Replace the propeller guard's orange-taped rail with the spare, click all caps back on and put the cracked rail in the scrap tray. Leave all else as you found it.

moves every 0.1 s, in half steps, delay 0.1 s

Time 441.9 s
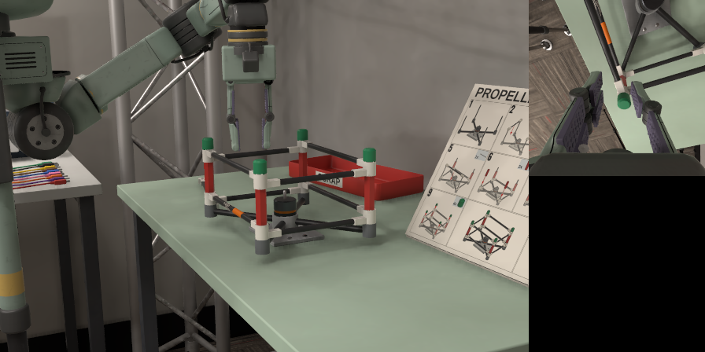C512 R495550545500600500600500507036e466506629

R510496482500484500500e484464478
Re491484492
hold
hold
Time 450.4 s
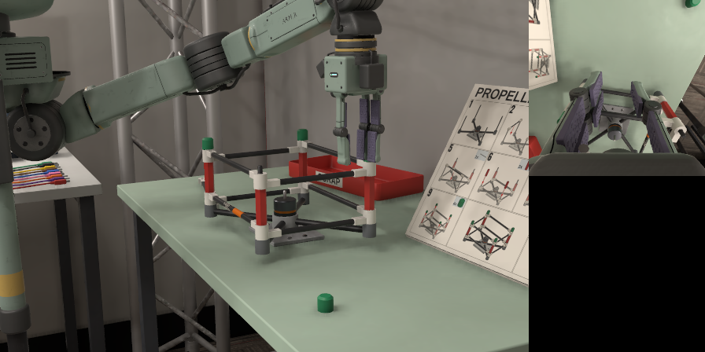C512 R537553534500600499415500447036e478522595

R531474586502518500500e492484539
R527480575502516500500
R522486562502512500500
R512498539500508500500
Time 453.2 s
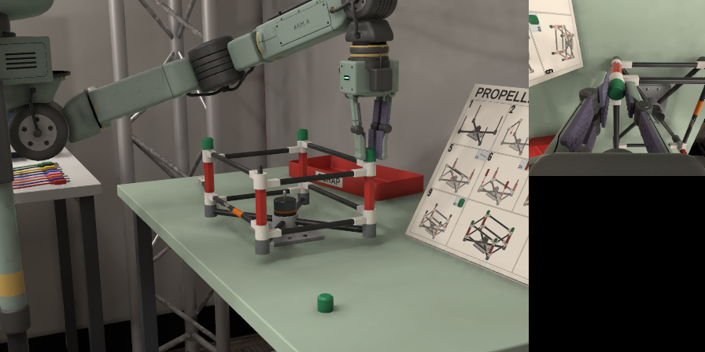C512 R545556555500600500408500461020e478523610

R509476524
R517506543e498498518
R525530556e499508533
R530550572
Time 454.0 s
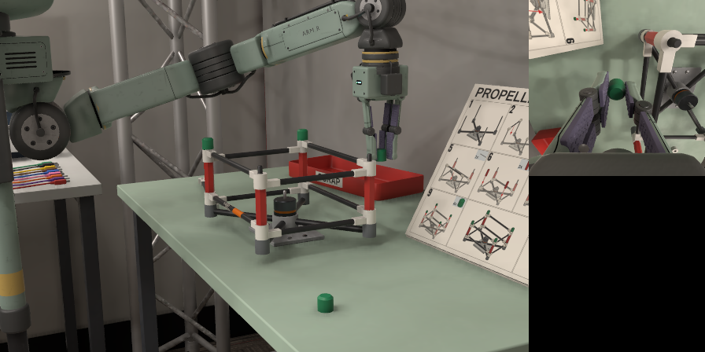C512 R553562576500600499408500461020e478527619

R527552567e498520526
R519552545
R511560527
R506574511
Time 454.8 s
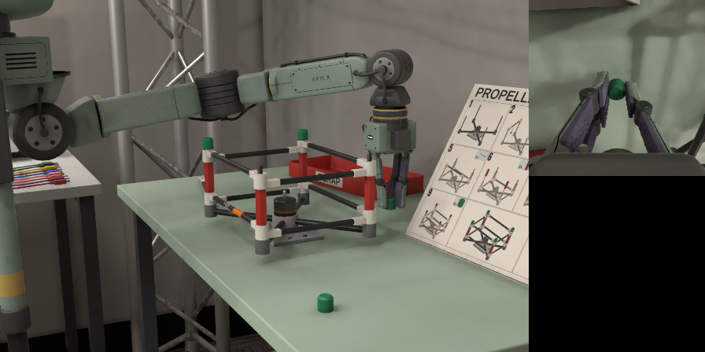C512 R559589591500600500408500461020e478540629

R500524500
R502514500
R500506500
hold
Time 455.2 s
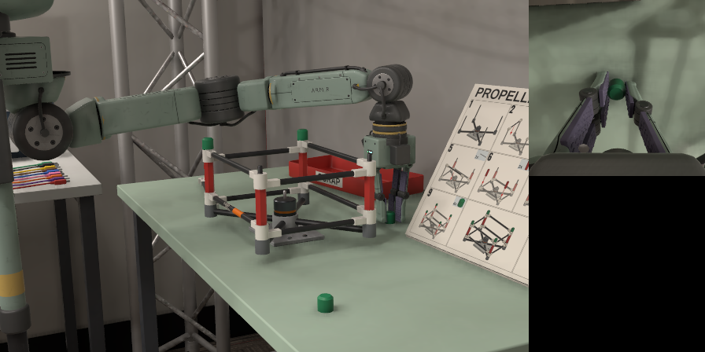C512 R559595591500600500408500461020e478543630

hold
hold
hold
R500502500500500500512
hold
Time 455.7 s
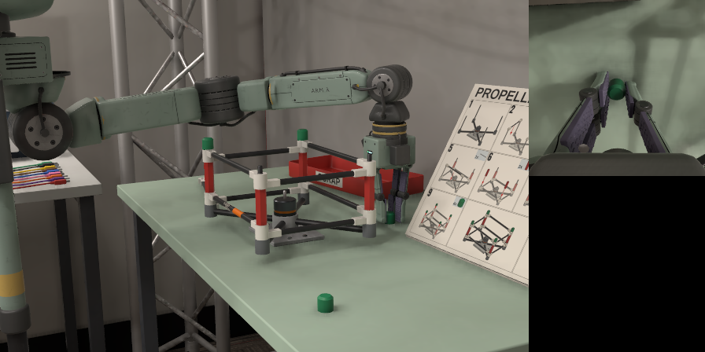C512 R559595591500600500408500461020e478543630

R500500500
hold
hold
hold
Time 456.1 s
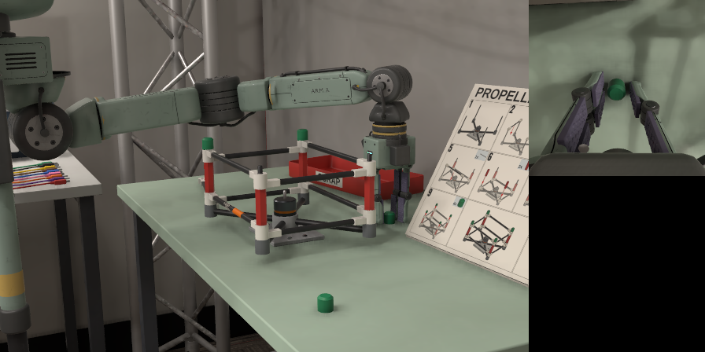C512 R559595591500600500408500461032e478543630

R500488500
R500468500
R500436500
R500408500
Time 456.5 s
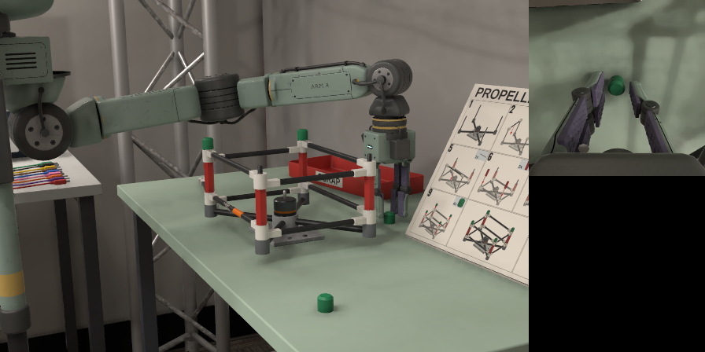C512 R559591591500600500408500461032e478541630

R498390500e500438473
R494384499
R477390501502500500504
R454404503
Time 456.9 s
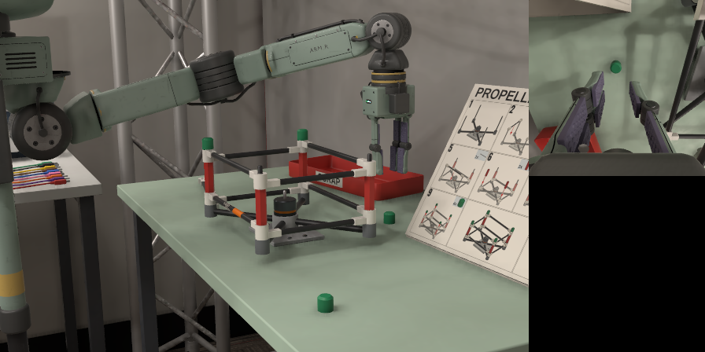C512 R558568591500600500408500461032e477530625

R427424505
R405452506e457472585
R390474507e449482593
R384484508e446492591
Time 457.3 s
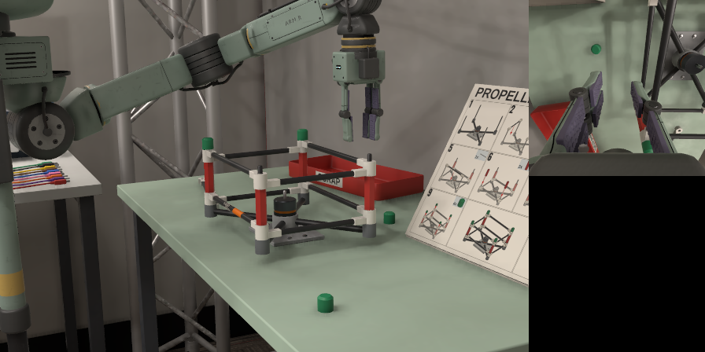C512 R543554592501600501408501461036e471523636

R380490507e446496582
R382492505e446496572
R382492505e447498564
R382492505e447496558
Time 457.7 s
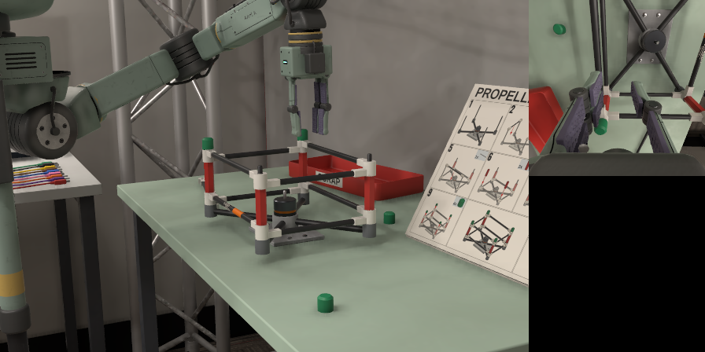C512 R519552593502600501408502461036e460521653

R380492507
R382492507
R382492507
R386492506e447496540
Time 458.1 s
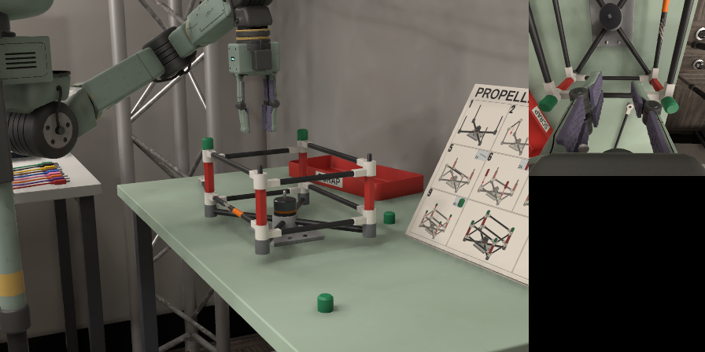C512 R494550595502600501408502461036e449520664

R401494505e452494533
R423494504e464496523
R449500501e474498517
R469510500e477494511
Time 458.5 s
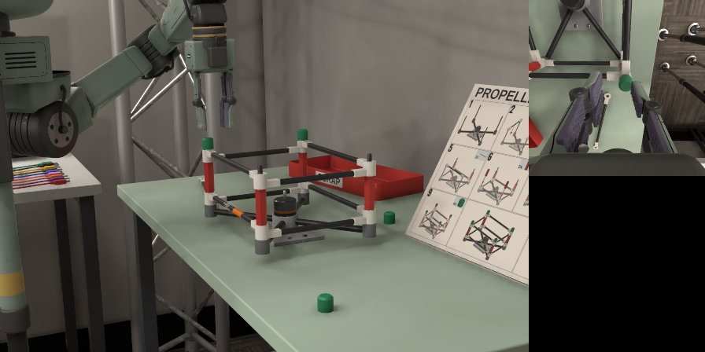C512 R476548596501600501408501461036e439519671

R485514501e484494507
Re491496504
hold
hold
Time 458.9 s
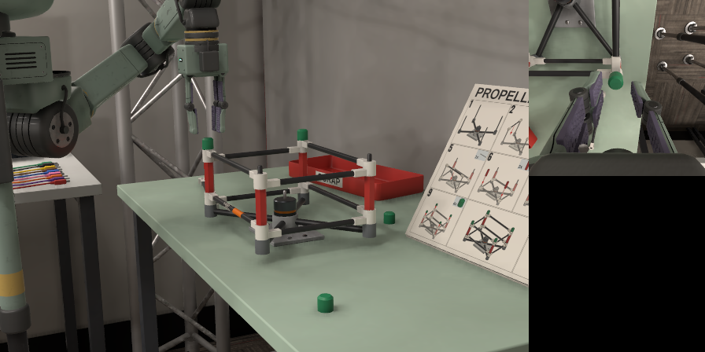C512 R473550596500600500408500461036e435518672

hold
R500516500
R500530500
R502534500
R502528500498500500464
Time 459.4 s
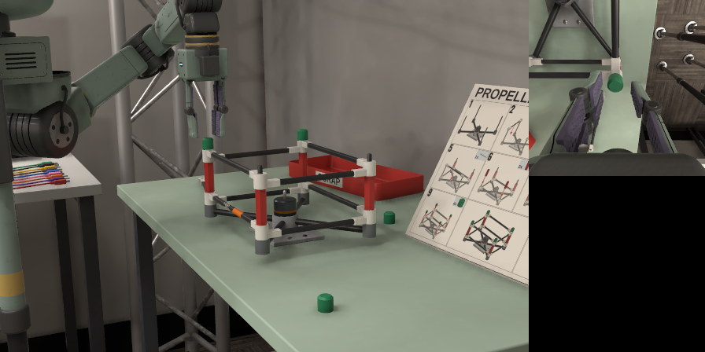C512 R473553596500600501408500461036e436519673

R500518500
hold
hold
R500500500
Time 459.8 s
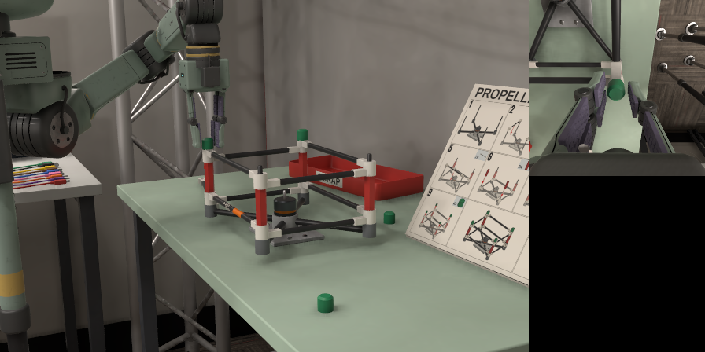C512 R473557596500600500408500461024e436522674

hold
hold
hold
hold
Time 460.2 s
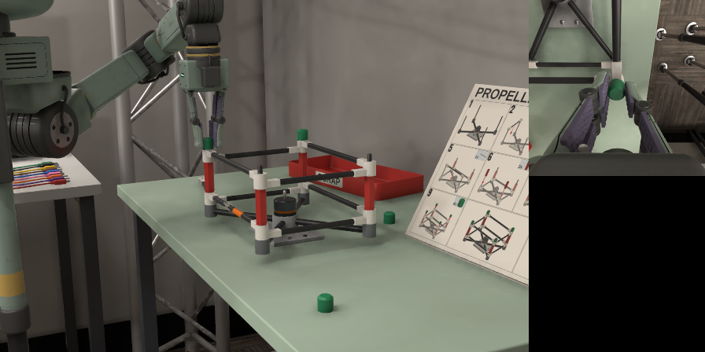C512 R473557596500600500408500461020e436522674

R500482500
R500466502
R496462509
R490478520
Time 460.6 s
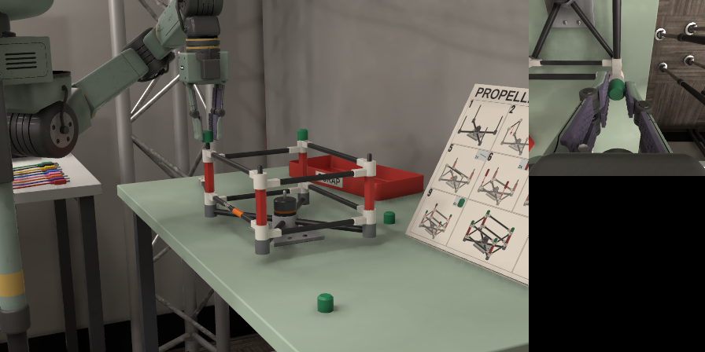C512 R473553596500600500408500461020e436521674

R486504536e461500520
R482530547e434498531
R474552562e418512540
R468562573e401520542
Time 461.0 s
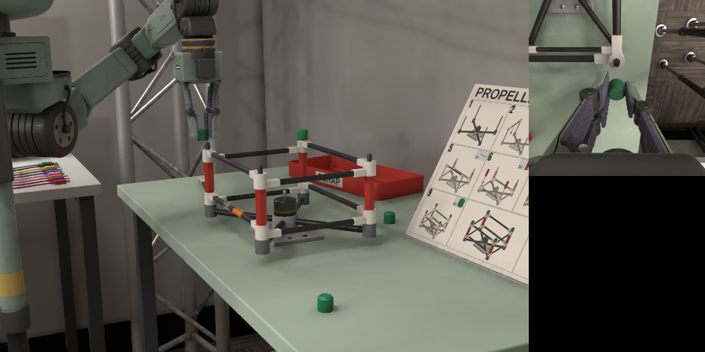C512 R470555604500600500408500461020e428520677

R467568579e397534541
R467568579e395532533
R467566577e395528524
R468562573e404534518
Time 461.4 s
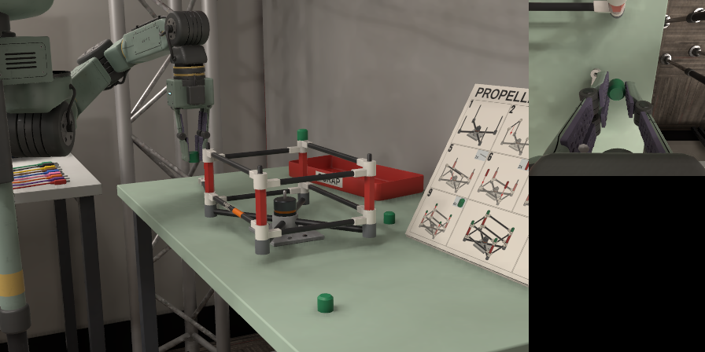C512 R463569620500600499408500461020e407526686

R473560562e426544513
R482556545
R490560527
R496564511
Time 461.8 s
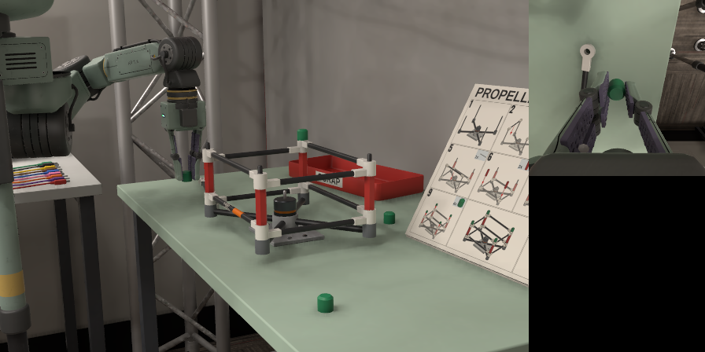C512 R458581632500600499408500461020e391535689

R499558504
R500544500
R498532500e498510500
R500524500
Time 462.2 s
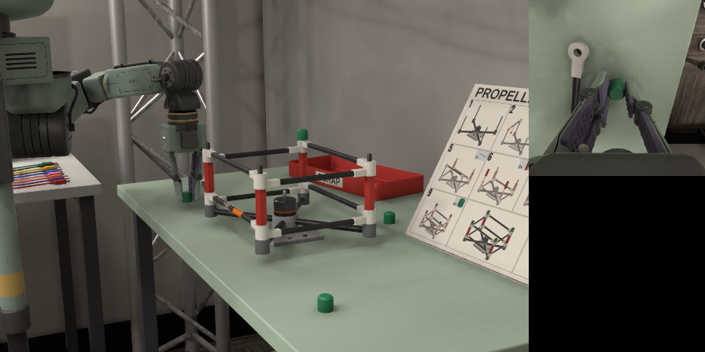C512 R458593632500600500408500461020e389542690

R500514500
hold
hold
R500502500500500500512
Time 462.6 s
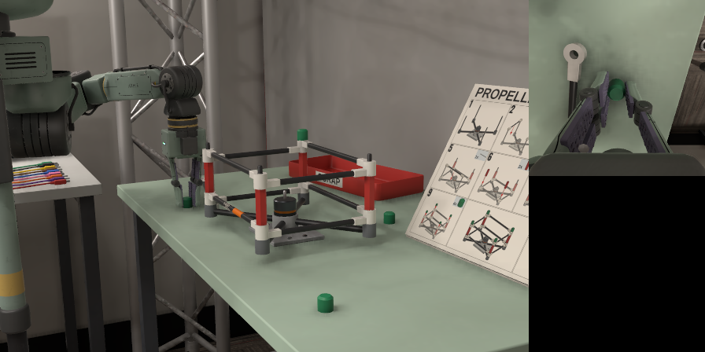C512 R458595632500600500408500461020e389543690

hold
hold
hold
hold
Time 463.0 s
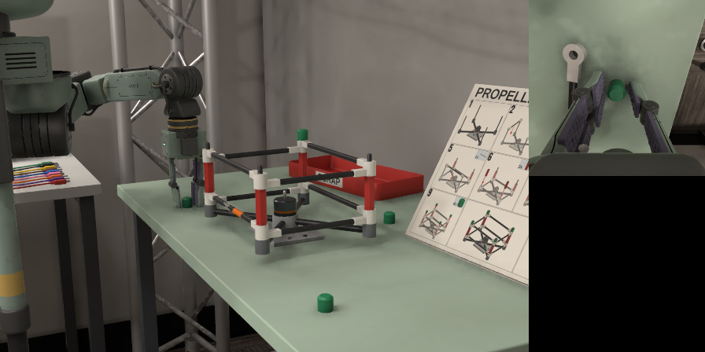C512 R458595632500600500408500461032e389543690

hold
R500488500
R500468500
R500440500
R502414500e506454493
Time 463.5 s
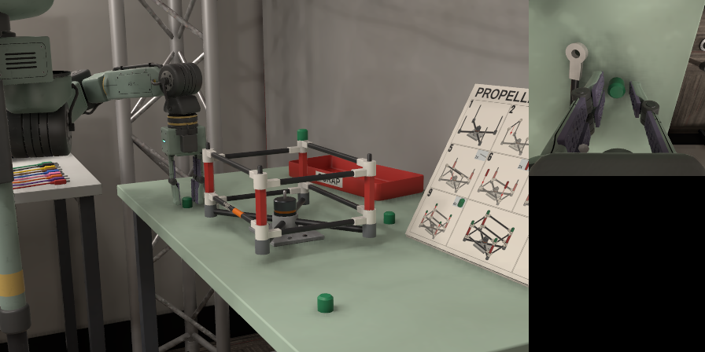C512 R458592632500600500408500461032e389542690

R511400496500500500504e515436489
R526394493e519406479
R548402486e542404474
R570420480e569426474
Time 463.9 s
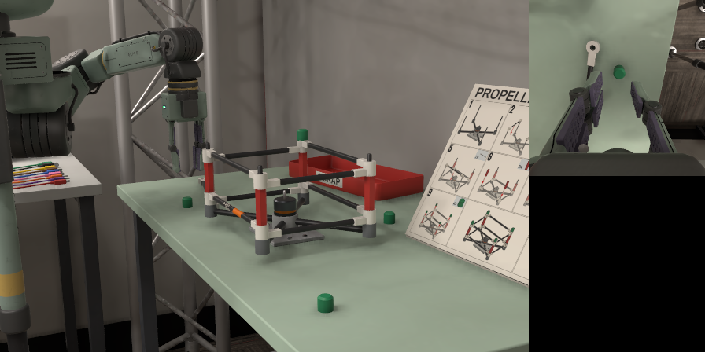C512 R460573632501600500408501461036e391528687

R589440474e599462478
R600458472e609478476
R604466471e607478470
R607468470e600474462
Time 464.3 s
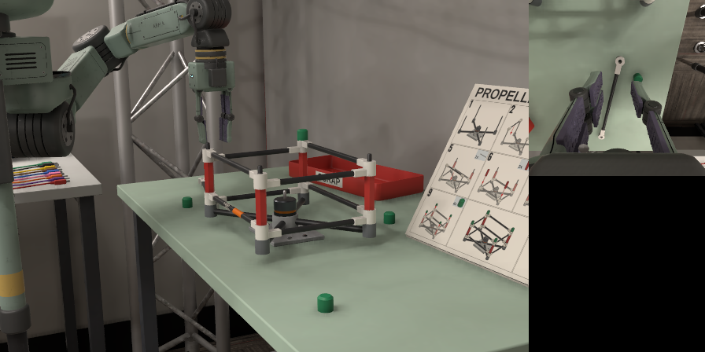C512 R477559627500600500408500461036e408518683

R607468470e596476455
R609470470e592478450
R602472473e585482449
R596472473e579486447
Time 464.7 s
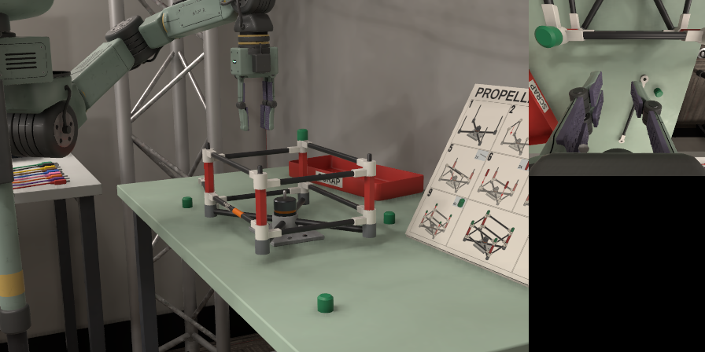C512 R499552621499600500408499461036e429513673

R585476477e568490449
R567484482e552494458
R545500489
R524514495
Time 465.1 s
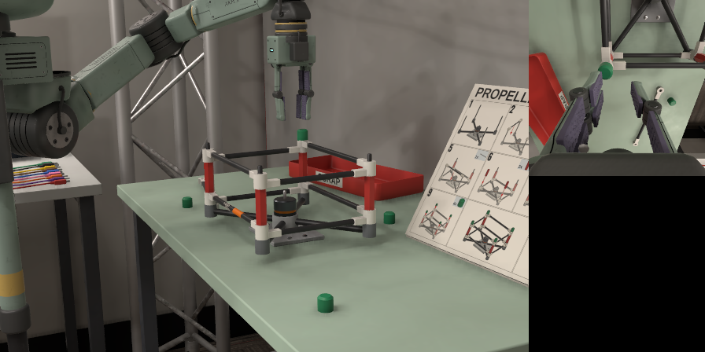C512 R516547616499600500408499461036e443511663

R511520498
R504512499
hold
hold
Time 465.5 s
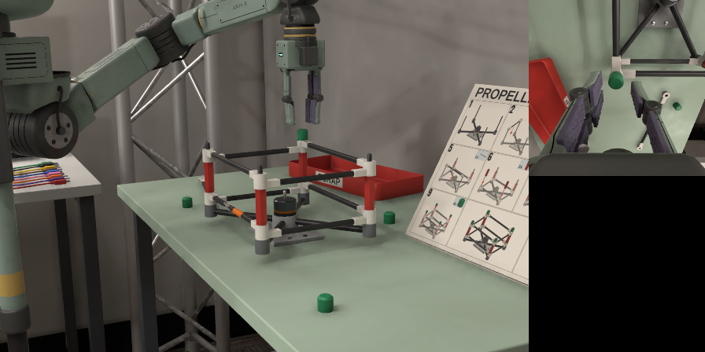C512 R519550615500600500408500461036e446512662

hold
R500516502
R500530502
R500534502
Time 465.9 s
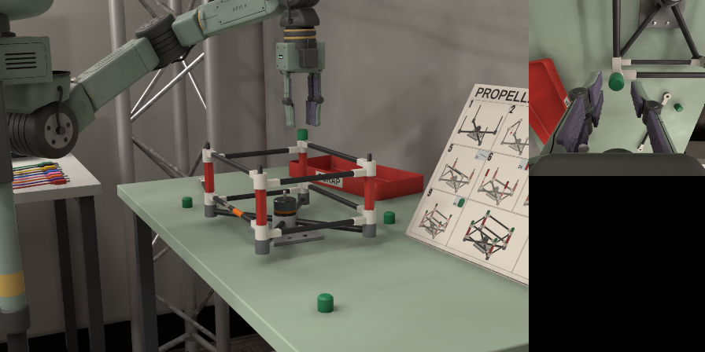C512 R519552615500600500408500461036e446513663

R500528500500500500464
R500518500e500502502
hold
hold
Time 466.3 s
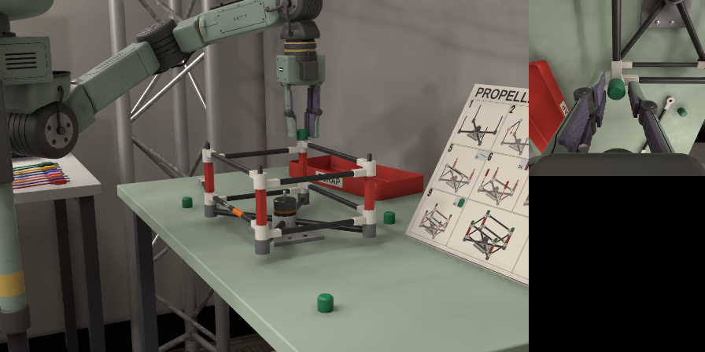C512 R519557615500600500408500461025e446515664

hold
R500480500
R502462500
R513460505
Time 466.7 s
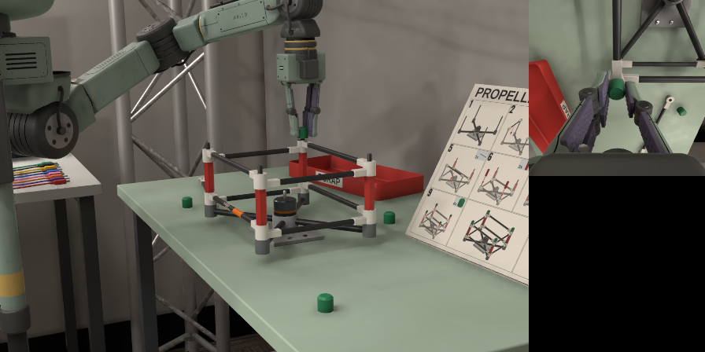C512 R520555616500600500408500461020e445515664

R528480512
R551510521e529506480
R567534529e538518477
R581550534e544530475
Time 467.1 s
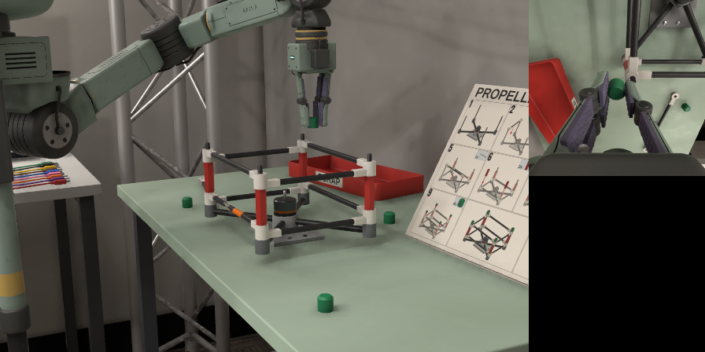C512 R527553619500600500408500461020e449514660

R585556534e549536470
R571556530e545534473
R553556521e530534484
R530568513e514534501
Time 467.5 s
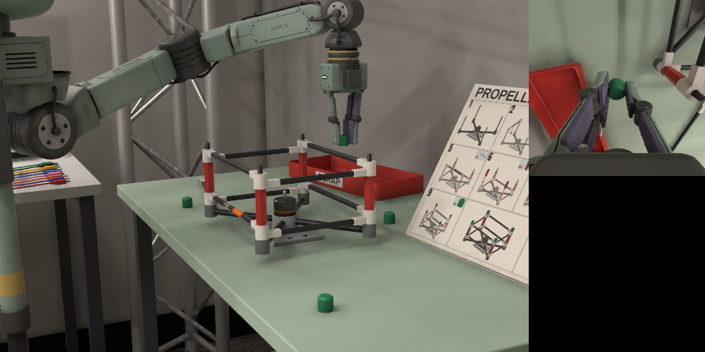C512 R542564625499600500408499461020e458520654

R513582505e503536513
R502598502e499546522
R500604500e500548520
R500588498
